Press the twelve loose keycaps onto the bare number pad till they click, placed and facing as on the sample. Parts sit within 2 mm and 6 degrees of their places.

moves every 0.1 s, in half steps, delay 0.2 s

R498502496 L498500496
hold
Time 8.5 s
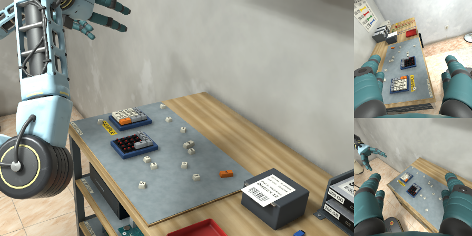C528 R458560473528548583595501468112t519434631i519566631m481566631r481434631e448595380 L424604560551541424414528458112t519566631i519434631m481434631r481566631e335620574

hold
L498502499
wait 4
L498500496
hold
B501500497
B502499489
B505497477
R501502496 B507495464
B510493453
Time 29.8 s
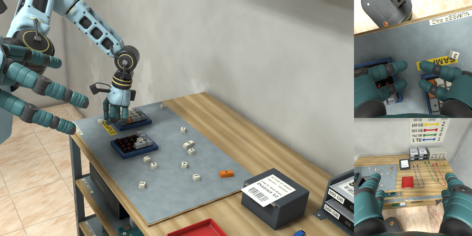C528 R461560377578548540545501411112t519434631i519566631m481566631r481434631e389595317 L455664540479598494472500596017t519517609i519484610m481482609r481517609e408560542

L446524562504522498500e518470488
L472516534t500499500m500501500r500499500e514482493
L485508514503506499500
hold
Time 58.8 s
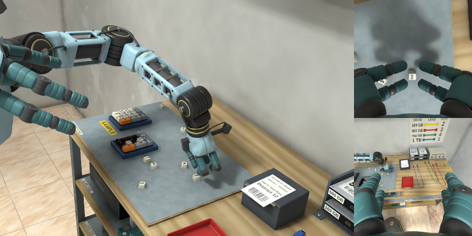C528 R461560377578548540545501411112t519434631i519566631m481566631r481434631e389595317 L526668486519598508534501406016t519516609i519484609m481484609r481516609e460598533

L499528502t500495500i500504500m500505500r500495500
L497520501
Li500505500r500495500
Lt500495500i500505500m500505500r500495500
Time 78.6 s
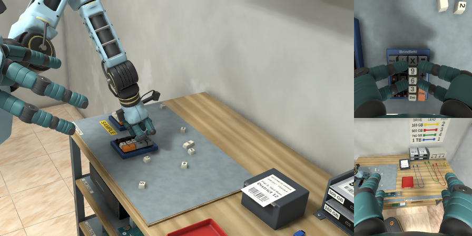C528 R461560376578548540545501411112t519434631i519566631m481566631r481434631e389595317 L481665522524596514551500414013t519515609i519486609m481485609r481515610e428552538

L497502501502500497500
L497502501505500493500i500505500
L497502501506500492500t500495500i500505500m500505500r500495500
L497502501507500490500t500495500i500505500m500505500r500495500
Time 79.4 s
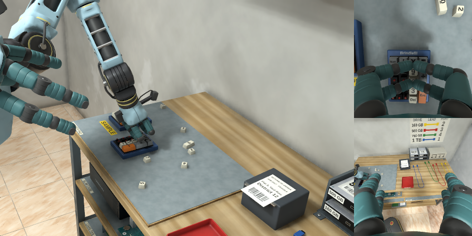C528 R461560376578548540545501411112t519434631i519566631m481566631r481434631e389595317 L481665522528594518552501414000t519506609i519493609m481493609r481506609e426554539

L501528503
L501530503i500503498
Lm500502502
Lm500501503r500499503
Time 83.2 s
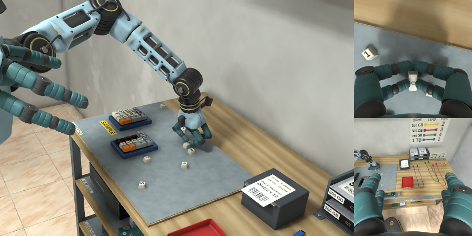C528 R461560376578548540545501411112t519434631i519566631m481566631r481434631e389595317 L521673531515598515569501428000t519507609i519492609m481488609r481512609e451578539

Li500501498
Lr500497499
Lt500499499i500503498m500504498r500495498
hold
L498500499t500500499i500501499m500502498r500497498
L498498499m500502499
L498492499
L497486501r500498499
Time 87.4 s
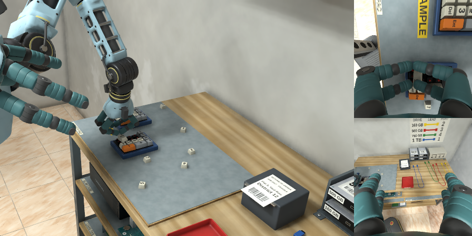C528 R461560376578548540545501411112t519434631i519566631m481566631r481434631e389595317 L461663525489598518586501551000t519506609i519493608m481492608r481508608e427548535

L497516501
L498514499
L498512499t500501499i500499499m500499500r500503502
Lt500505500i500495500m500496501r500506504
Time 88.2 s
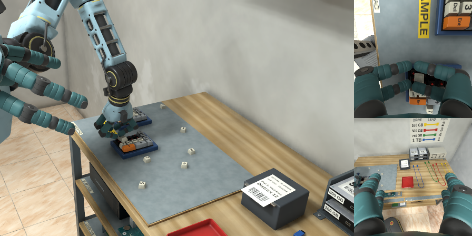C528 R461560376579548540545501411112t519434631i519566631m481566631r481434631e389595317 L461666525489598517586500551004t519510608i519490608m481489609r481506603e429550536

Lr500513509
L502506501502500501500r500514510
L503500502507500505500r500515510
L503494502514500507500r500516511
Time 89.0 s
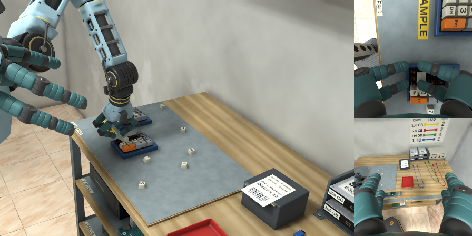C528 R461560376579548540545501411112t519434631i519566631m481566631r481434631e389595317 L461664525487597523586500550012t519514609i519486609m481486609r481515608e431550536

hold
Lr500507506
Lr500506506
L499502502
L499498502t500502500i500498500m500498500r500507505
L501494503497500501500e483496500
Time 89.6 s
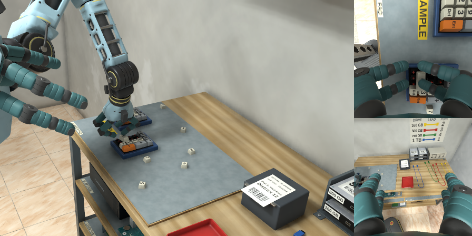C528 R461560376579548540545501411112t519434631i519566631m481566631r481434631e389595317 L461664525487596523586500551012t519514609i519486609m481486609r481517610e431550535

L504492505492500497500r500506503
L507496507482500490500r500503501
L509500508471500485500r500497498
L510504510466500482500r500494496
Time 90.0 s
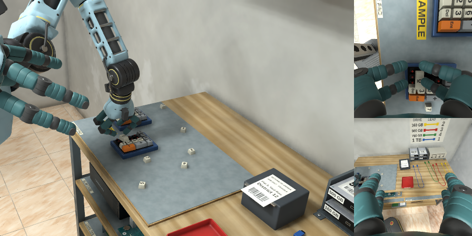C528 R462560376578548540545501411112t519434631i519566631m481566631r481434631e389595317 L461663525487597521586500551016t519516609i519484609m481484609r481523614e429549536

L510506510467500480500r500494495
L509506508475500483500
L507504505482500488500
L503502502
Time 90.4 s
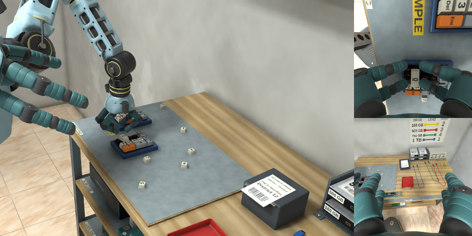C528 R461560376578548540545501411112t519434631i519566631m481566631r481434631e389595317 L464663527497600503586501550016t519516609i519484609m481484609r481518610e420549536

hold
hold
hold
L497508498
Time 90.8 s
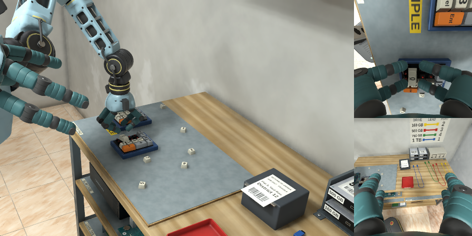C528 R461560376578548540545501411112t519434631i519566631m481566631r481434631e389595317 L465663527501600497586501550016t519516609i519484609m481484609r481517609e416550537

L498516496500502500500
L499522494
L500522493t500495500i500505500m500505500r500495500
L499516494
L498508496503500499500t500495500m500505500r500495500
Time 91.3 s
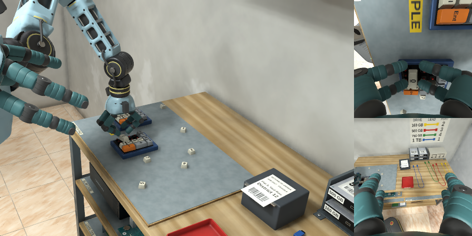C528 R461560377578548540545501411112t519434631i519566631m481566631r481434631e389595317 L465666526501600497587501550016t519516609i519484609m481484609r481517609e418551538

L497504501t500495500i500505500m500505500r500495500
Lt500495500i500505500m500499500r500501500
L497502501500500500500t500495500i500505500m500499500r500501500
Lt500495500i500505501
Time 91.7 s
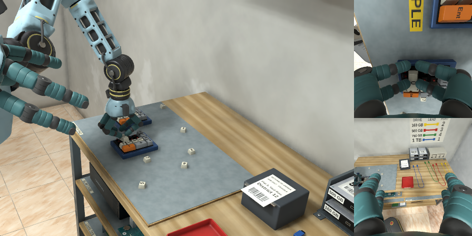C528 R461560376578548540545501411112t519434631i519566631m481566631r481434631e389595317 L465667526501600498587500550004t519510609i519490609m481489609r481512609e420551538

Lt500500499i500501499m500503499r500497499
Lt500500498m500504498r500496498
Lt500500498
Lt500498499i500502499m500504499r500496499
Lt500497499i500504498m500505498r500495498
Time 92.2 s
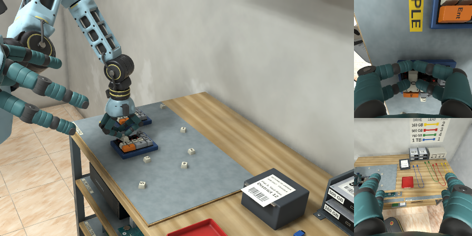C528 R461560376578548540545501411112t519434631i519566631m481566631r481434631e389595317 L465667526501600498587500550000t519507609i519493609m481489609r481512609e420551538

hold
L498504499t500499500i500502499m500503499r500496499
hold
L498502499t500499499
L498500499t500499499
L498496499
L498490499r500497498
L498488499502500501500
L497488501503500502500
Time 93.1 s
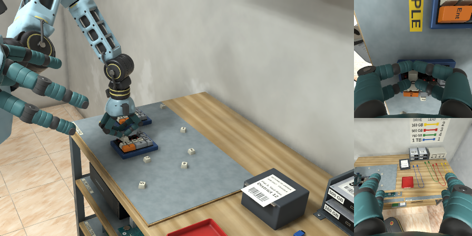C528 R461560377578548540545501411112t519434631i519566631m481566631r481434631e389595317 L465667526501600497587500550000t519506609i519493609m481489609r481511609e420551538

L497492501507500505500i500501499
L497494501509500504500
L498496499509500504500
L497498501509500504500
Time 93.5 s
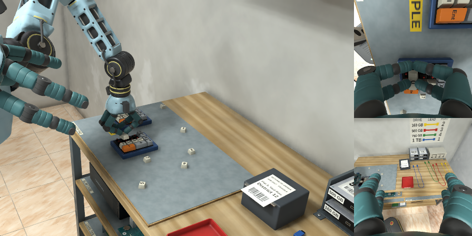C528 R461560376578548540545501411112t519434631i519566631m481566631r481434631e389595317 L465664526500600499587501550000t519506609i519493609m481489610r481511609e419550537

L496498499508500506500
L496500499508500506500
L495500497508500506500
L494500498509500504500
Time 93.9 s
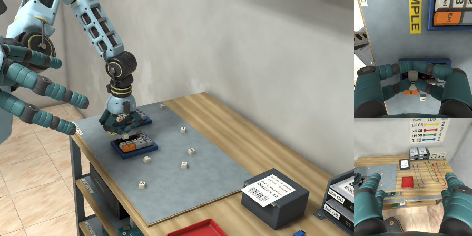C528 R461560376578548540545501411112t519434631i519566631m481566631r481434631e389595317 L465664526497600505587500550000t519506609i519493609m481489610r481511609e421549536

L492500497509498504500
L491500496509498504500
L489500495507498505500
L489500495507498505500
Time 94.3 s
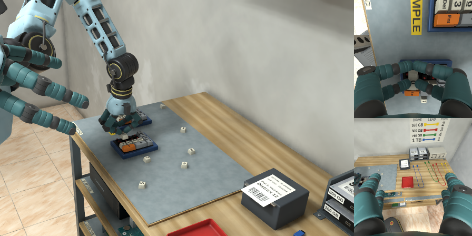C528 R461560377578548540545501411112t519434631i519566631m481566631r481434631e389595317 L464663526494599510587500550000t519506609i519493609m481489610r481511609e424548536

L487502494505498503500
L487502494505498503500
L489504495
hold
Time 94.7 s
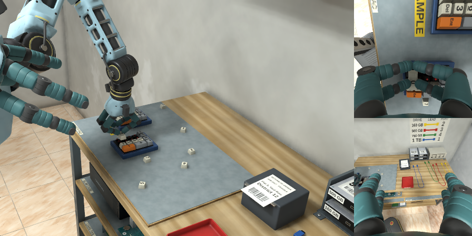C528 R461560376578548540545501411112t519434631i519566631m481566631r481434631e389595317 L462663526491599514586501551000t519506609i519493609m481489610r481511609e426548535

hold
L497502498
Li500502499
hold
hold
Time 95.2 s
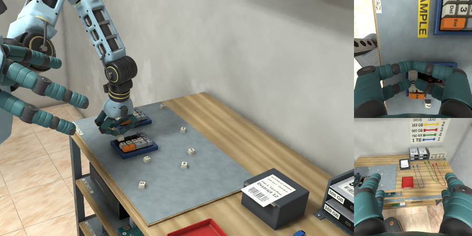C528 R461560377578548540545501411112t519434631i519566631m481566631r481434631e389595317 L461663525490598515586501551000t519506609i519493609m481489610r481511609e426548535

L497506501
L497512501i500501499
L496516499
L497518501
L497516501
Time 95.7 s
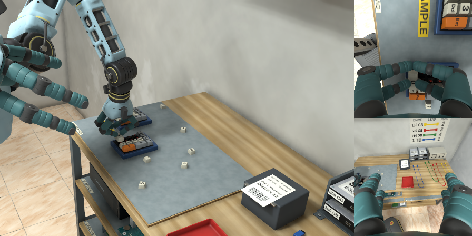C528 R461560376578548540545501411112t519434631i519566631m481566631r481434631e389595317 L461664525490598515586501551000t519506609i519493609m481489610r481511609e427548535

L497514501i500502499
Lt500501500i500500499m500502499r500499499
Lt500505500i500496500m500499499r500501499
Lt500508501i500493501m500496500r500503500
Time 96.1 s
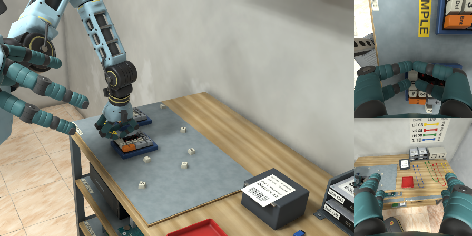C528 R461560377578548540545501411112t519434631i519566631m481566631r481434631e389595317 L461667525490598515586501551000t519506609i519493609m481489610r481511609e429550536

Lt500507500i500493501r500504500
L498502499m500497500r500503500
hold
hold
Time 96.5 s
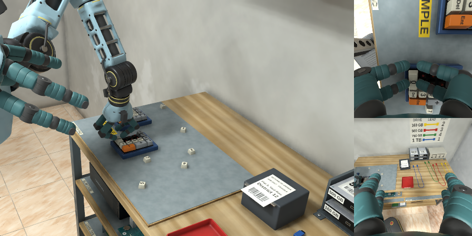C528 R461560376578548540545501411112t519434631i519566631m481566631r481434631e389595317 L461667525490598515586501551011t519514609i519487609m481486609r481514609e429550536

L498500499503500499500
L497494501509500504500
L496486499514500507500
L497486501514500507500
L498492499
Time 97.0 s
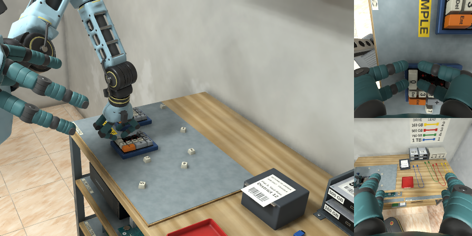C528 R461560377578548540545501411112t519434631i519566631m481566631r481434631e389595317 L461667525490598517586500551013t519515609i519485610m481486609r481514609e430550536

hold
hold
hold
L497502501503500502500t500495500i500505499m500505500r500495500e498504503
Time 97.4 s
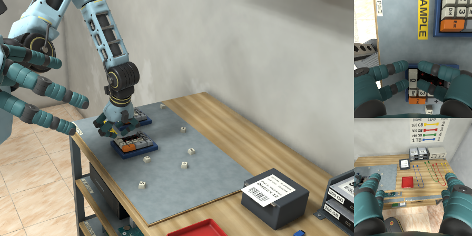C528 R461560376578548540545501411112t519434631i519566631m481566631r481434631e389595317 L461665525486596523586500551013t519515609i519485610m481486609r481514609e431550535

L497502501507500505500
L496502502510500507500t500495500i500505500m500505500
L496502502512500508500t500495500i500505500m500505500r500495500
L494508501t500495500i500505500m500505500r500495500
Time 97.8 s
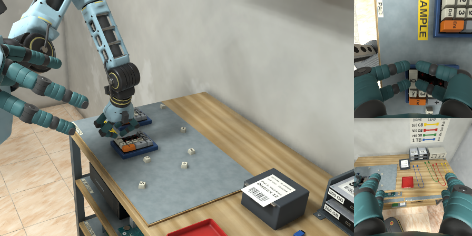C528 R461560376578548540545501411112t519434631i519566631m481566631r481434631e389595317 L461665525485596525586500551006t519511609i519489609m481489609r481511609e431551536

L497514501t500495500i500505500m500505500r500495500
L496520502t500499499i500502499m500502499r500499499
L496526502t500498499i500503498m500503498r500497498
L495530504
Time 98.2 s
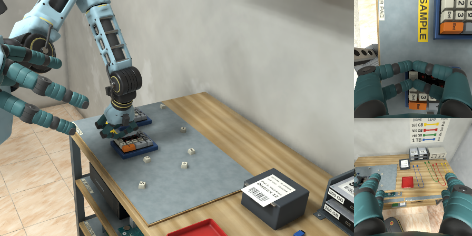C528 R461560376578548540545501411112t519434631i519566631m481566631r481434631e389595317 L460666526482594529586501551000t519506609i519493610m481494609r481507609e434552536

L495530504t500498499i500503498
Lm500501502r500498502
Lr500499503
Lm500500504
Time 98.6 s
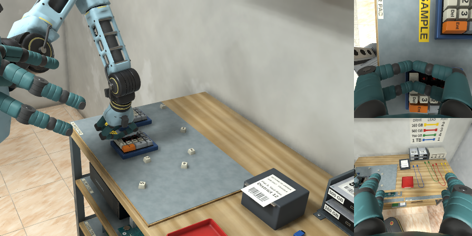C528 R461560376579547540545501411112t519434631i519566631m481566631r481434631e389595317 L460667526483594528586500552000t519506609i519493609m481495604r481506604e435553537

Lr500500504
hold
Lt500499499m500499505
L501512503m500499505r500500505
L501502503i500502498r500501505
L499484502m500498505
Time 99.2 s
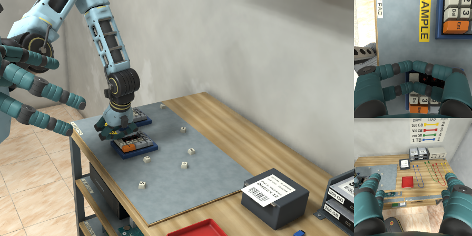C528 R461560376579547540545501411112t519434631i519566631m481566631r481434631e389595317 L460668526483595527586500552000t519506609i519493609m481495603r481507603e435553537

L502470497503504502500t500499499
L512470472500514500500t500502499i500499499m500496502r500504502
L528480441497528498500t500507500i500494500m500492501r500508501
L545494405494542498500t500510500i500490500m500489501r500510501
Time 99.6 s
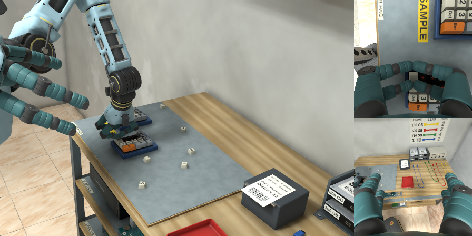C528 R462561376578548540545501411112t519434631i519566631m481566631r481434631e389595317 L460665526482594528586501551000t519506609i519493609m481493607r481508607e434552536

L561502382491554496500r500508501
L570506366488560497500m500495501r500504501
L570508362488562497500i500498500
L569516360487562498500
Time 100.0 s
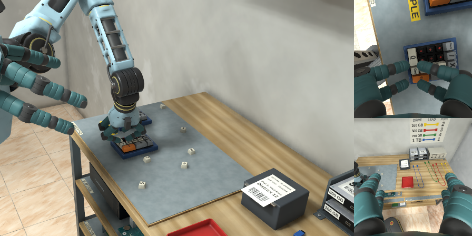C528 R461560376579548540545501411112t519434631i519566631m481566631r481434631e389595317 L468662513489595529595501532013t519515609i519486609m481484609r481516609e439556537

L567526366487560498500m500501500r500499500
L552530392489548498500
L535528424492532497500
L517518461m500501500r500499500
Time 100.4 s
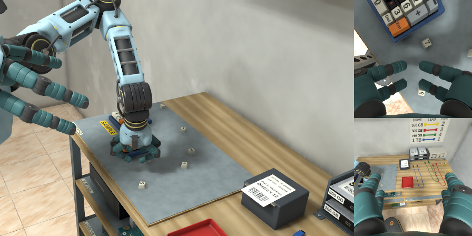C528 R461560376579548540545501411112t519434631i519566631m481566631r481434631e389595317 L480664489499597524600502496017t519516609i519484609m481482609r481517609e453577538

L504510483497508498500
hold
L498502499
L500502500500500500500
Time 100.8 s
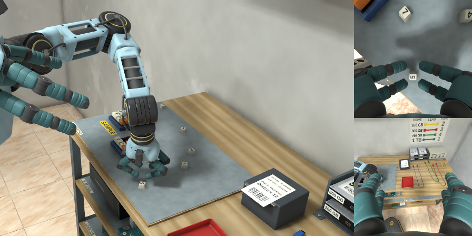C528 R462560376578548540545501411112t519434631i519566631m481566631r481434631e389595317 L485668480503598521598501482017t519516609i519484609m481484609r481516609e457590536

hold
hold
L497510501
L496520502
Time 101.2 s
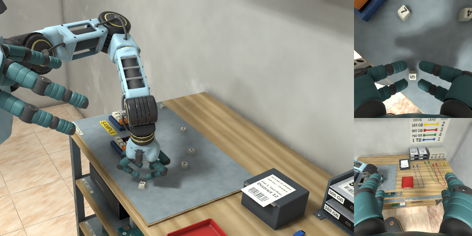C528 R461560376578548540545501411112t519434631i519566631m481566631r481434631e389595317 L485668479503598520598501481017t519516609i519484609m481484609r481516609e457590536

L496528502
L497528501t500495500i500505500m500505500r500495500
L497522501
Lm500505500r500495500
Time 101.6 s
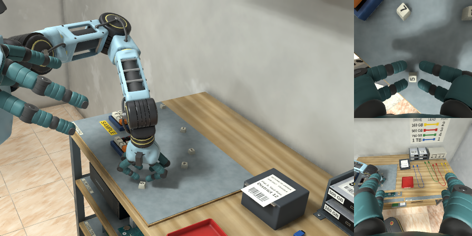C528 R461560376578548540545501411112t519434631i519566631m481566631r481434631e389595317 L485670480503598520598501481017t519516609i519484609m481484609r481516609e458591536

Lt500495500i500505500m500505500r500495500
Lt500495500i500505500m500499500r500501500
Lt500495500i500505500m500499500r500501500
Lt500495500i500505500
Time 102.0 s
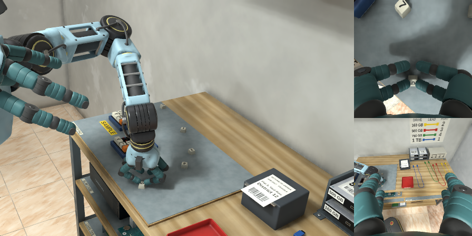C528 R461560376578548540545501411112t519434631i519566631m481566631r481434631e389595317 L485673480503598520598501481007t519511609i519489609m481488609r481512609e458593535

Lt500501500i500500499m500501499r500499499
Lt500500499i500502498m500504498r500496498
Li500501499m500503499r500497499
Lt500498498i500503498m500504498r500496498
Lm500504498r500496498
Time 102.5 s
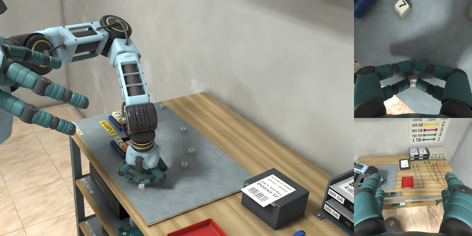C528 R461560376578548540545501411112t519434631i519566631m481566631r481434631e389595317 L485673480503598520598500481000t519507608i519493608m481489608r481511608e458593535

hold
Lt500500501i500500499m500502499r500498499
Lt500500501
L500502500t500499500
L500500500t500500499
L500498500t500499498i500502498m500504498r500496498
L497492501t500499499
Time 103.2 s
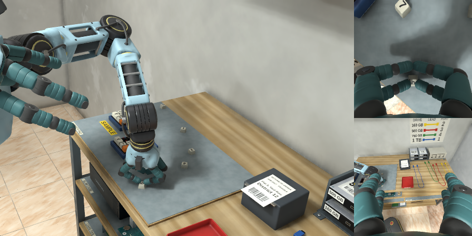C528 R461560376578548540545501411112t519434631i519566631m481566631r481434631e389595317 L485673480503598520598501481000t519507609i519493608m481489608r481511608e458593535

L497486501
L498480503500502500500t500500501i500501500m500501499r500499499
L499480504500504500500
L500482507500510500500
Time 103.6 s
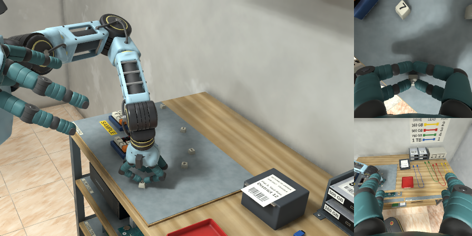C528 R461560376578548540545501411112t519434631i519566631m481566631r481434631e389595317 L485671480504598520598500481000t519506608i519493607m481490608r481511608e458592536

L502486508500512500500i500501500
L500488510500516500500t500498498i500503498m500504498r500496498
L501490513500518500500
L501490513500518500500i500503498r500495498
